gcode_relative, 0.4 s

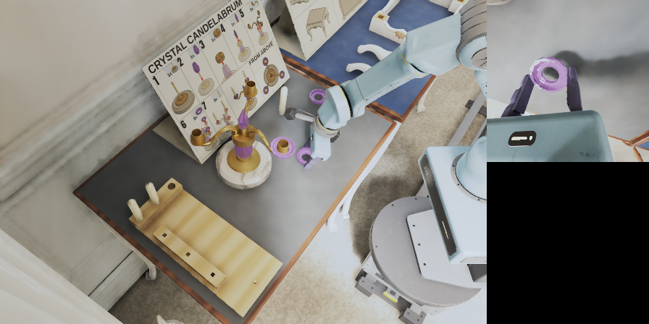R 531 -77 28, 30 -2 -95, -10 -100 -1, 54. Camera 708 526 878, 0 -55 -84, -100 1 -1

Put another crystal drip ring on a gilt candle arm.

G91 G1 X2.3 Y-1.6 Z80.6 A0.0 B0.0 C0.0 S45.2
